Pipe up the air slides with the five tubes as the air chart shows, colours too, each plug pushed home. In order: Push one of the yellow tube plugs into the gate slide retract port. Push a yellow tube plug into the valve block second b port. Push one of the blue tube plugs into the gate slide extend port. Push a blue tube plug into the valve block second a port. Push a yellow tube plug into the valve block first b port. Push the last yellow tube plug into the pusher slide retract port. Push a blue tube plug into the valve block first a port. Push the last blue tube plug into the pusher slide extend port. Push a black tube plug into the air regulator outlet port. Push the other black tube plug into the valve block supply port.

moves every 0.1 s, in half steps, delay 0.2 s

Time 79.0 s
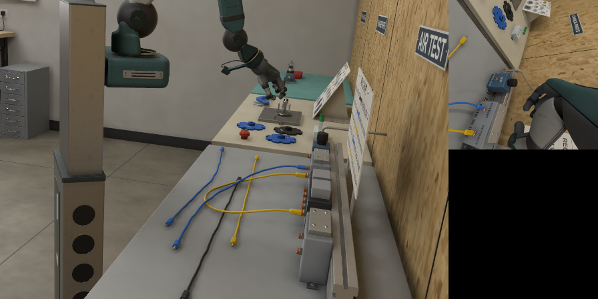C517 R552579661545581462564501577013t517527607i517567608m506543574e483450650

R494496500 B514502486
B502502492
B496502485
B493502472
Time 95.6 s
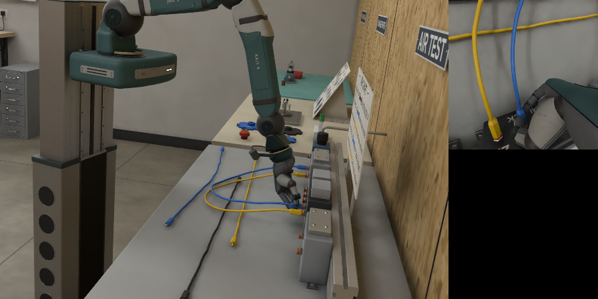C517 R561634579551554433501577564000t521533607i518556609m506540564e506500608

R500500500t498491499i499512499m500501503
Rt498494499i499512498m501501505
Rt498498499i499507499m501501506
Ri499501499m500501506
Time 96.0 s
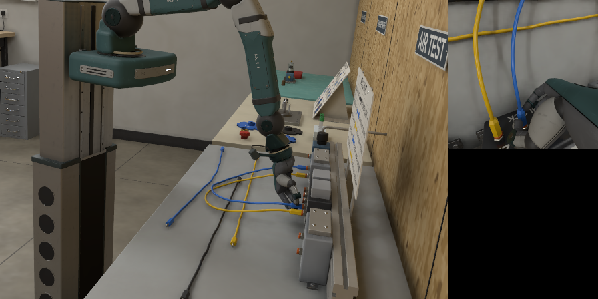C517 R560634579551555433501577564011t520526607i518565609m506541565e506500608

R497498501t499501500i500498500m500502505
R490488505t499501500m500502504
R482476509
R472464508501508496500
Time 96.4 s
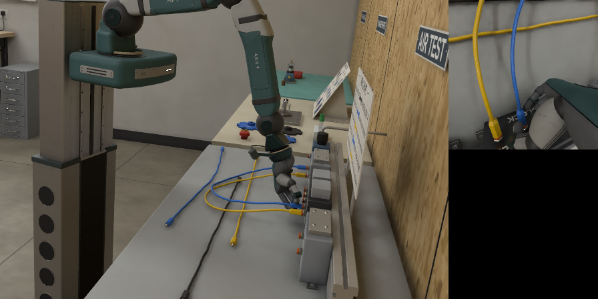C517 R560633579551555433501577564014t518526607i517568608m506542573e506499608

R463458503504516493500
R461462490508524490500
R464472480508530488500
R469480473510532489500
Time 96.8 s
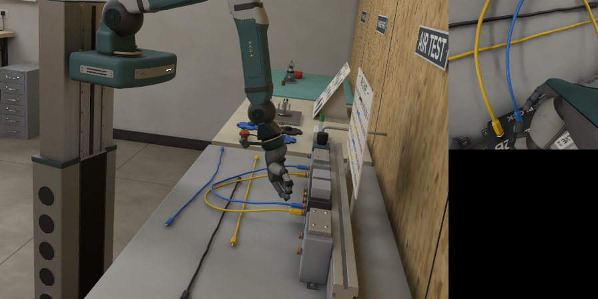C517 R553625580547554431509575565013t518527607i517567608m506543574e503491608

R474486470511532487500
R476490471511532487500
R474492469511532487500
R476494469509532486500
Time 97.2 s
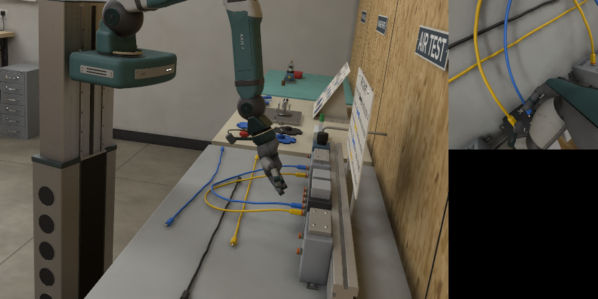C517 R546622575535556425532568566013t518527607i517567608m506543574e500486606

R474496469509532486500
R474498469511532485500
R476498469509532484500
R476498469509530484500
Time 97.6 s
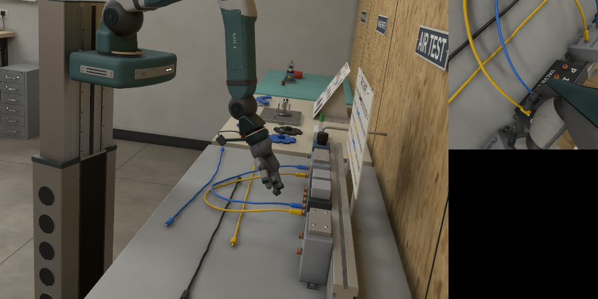C517 R541620568523559422554559560013t518527607i517567608m506543574e497485601

R474500469511530485500
R474500469511530485500
R474502469509530484500
R474504469509530484500
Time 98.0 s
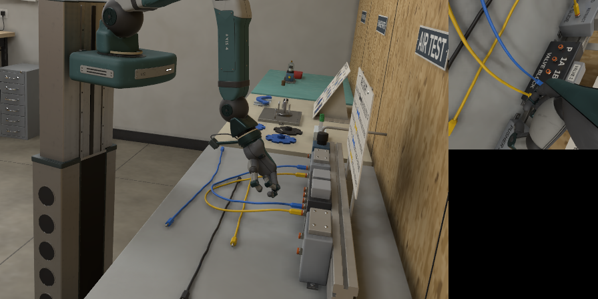C517 R535620562511563423574547549013t518527607i517567608m506543574e495485597

R474506469509530484500
R474506469510530482500
R476508469510530482500
R474512469510530482500
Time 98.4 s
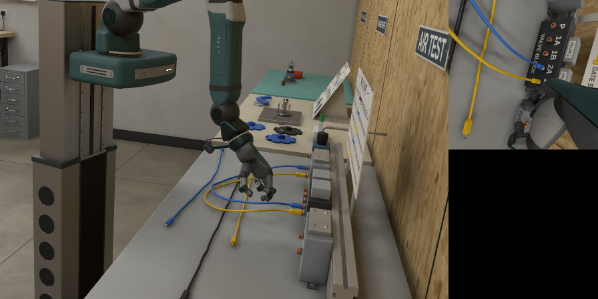C517 R529622555502568426588534533013t518527607i517567608m506543574e492487592

R474514469510530482500
R474516469511530480500
R474520469509530480500
R474528469508528482500
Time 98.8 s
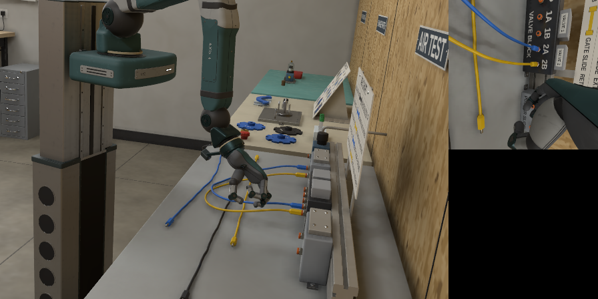C517 R524624549496573432597519514013t518527607i517567608m506543574e490490586

R474534469508526482500
R479540474507522485500
R485540482506516489500
R492526491
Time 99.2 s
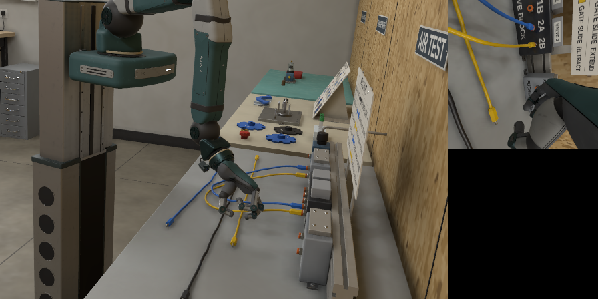C517 R519631543493579439600505494013t518527607i517567608m506543574e488497580

hold
hold
hold
R503516503501500498500t499501499i500498499
R505534504503500499500t500506498i501494498m500500498
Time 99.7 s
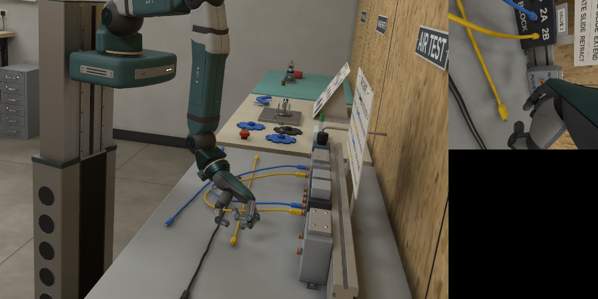C517 R517636541493580440599501489013t518527607i517567608m506543574e488503577

R505544504t500502499i500497499m500501500
R503544503502500501500t501507498i501493498m500500498
R501534503t500500501i500499500m500500501
R500522500t500498501i500502501
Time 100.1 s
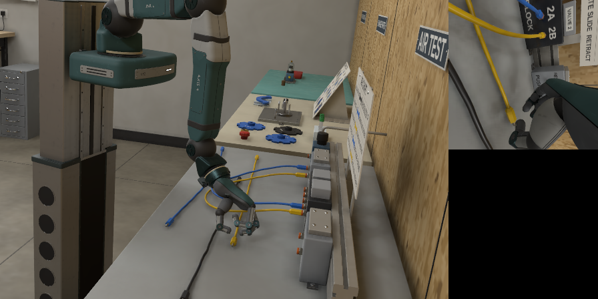C517 R518642542493581441599501489008t517530605i518563606m506543573e489509576

R500510500i499504502m500500502
Rt500497501
Ri499503502
Rt500498501i499504502
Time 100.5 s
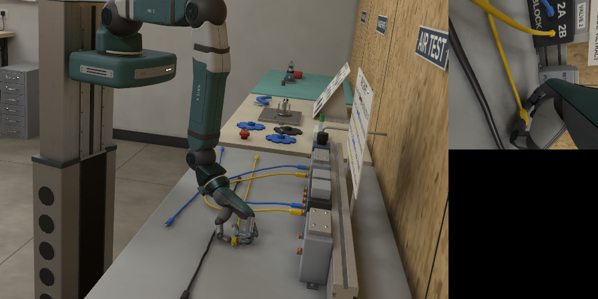C517 R518647542493581441599501489007t517531605i518562606m506543574e490513576

Rt501503501i500498502
Ri500497502
Rt501504500
Rt500504500i500496501
Ri500496500
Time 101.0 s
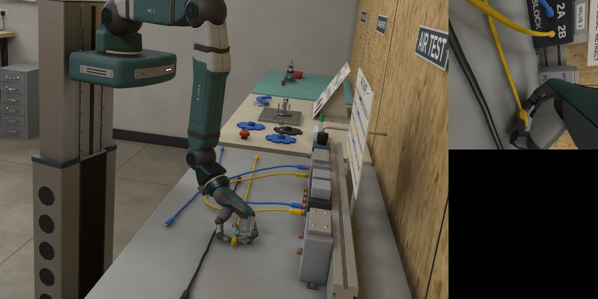C517 R518646542493581441599501489006t517531606i518562607m506543574e490513576

Rt500498500i500500501
Rt501506496i501493496m500500498
Rt502515491i503485491m500500497
Rt503521487i504480487m500500497
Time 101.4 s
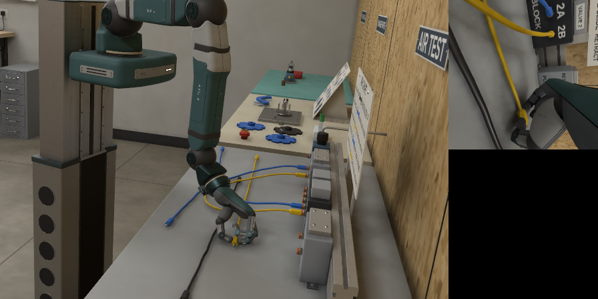C517 R519646542493581441599501489004t517533606i518560607m506543574e490513576

Rt503520488i504481488m500500497
Rt503520488i503480488m500500497
Rm500500497
Rt503520488m500500497
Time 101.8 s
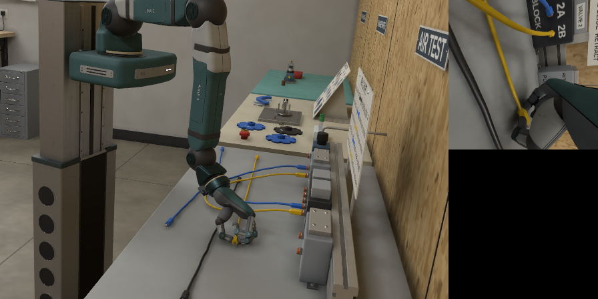C517 R518646542493581442599501489001t517535605i519559606m506543570e490513576

Rm499497495
Rt503520487
hold
hold
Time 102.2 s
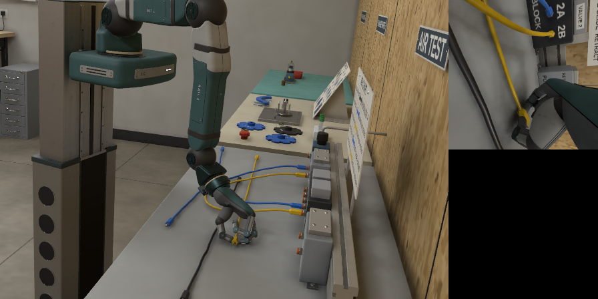C517 R518646542493581442599501489000t517535606i519559607m506542566e490513576

hold
hold
hold
hold
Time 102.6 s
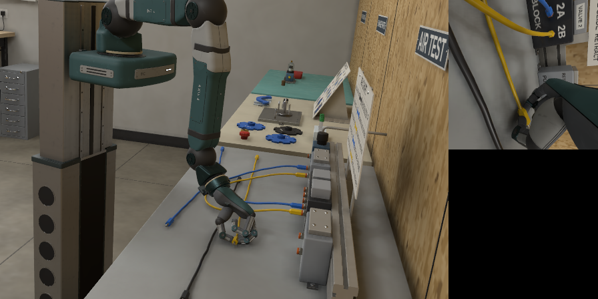C517 R518646542493581442599501489000t518536605i519559607m505541564e490513576

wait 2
R498496499
R497486501
R501466504499496502500
R503446509498492506500
R510434522498484514500
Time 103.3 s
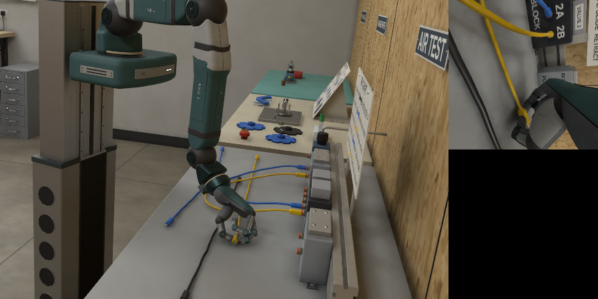C517 R518645542493581442599501489000t518536605i519558607m505541564e490512576

R516432535496476520500
R518444542495472522500
R517458544495470522500
R517470544495470522500
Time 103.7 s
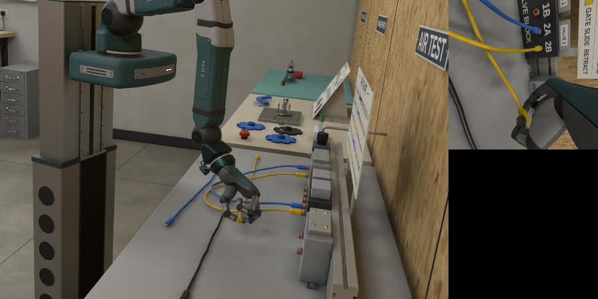C517 R520632547493579439600510501000t518536605i519558607m505541564e490498581

R520476542495470522500
R520482542494470519500
R518486542494468519500
R517490544496468520500
